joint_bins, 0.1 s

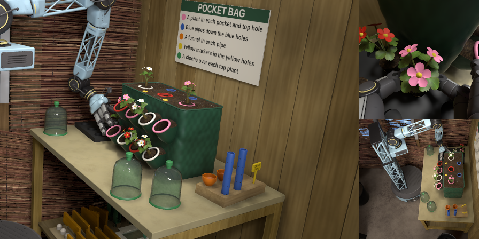R joints 14 72 20 110 74 -74 85, 637 -178 74, 16 -80 -57, -98 -19 0, 7, tips 0 -18 157, 30 108 170, 0 13 160, -30 104 173. Torso joints 610. Camera -953 -1412 682, 84 47 -27, 52 -85 11

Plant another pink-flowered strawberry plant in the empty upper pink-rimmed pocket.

130 123 130 132 129 127 126 0 128 128 128 128 127 128 128 127 127 128 128 128 128
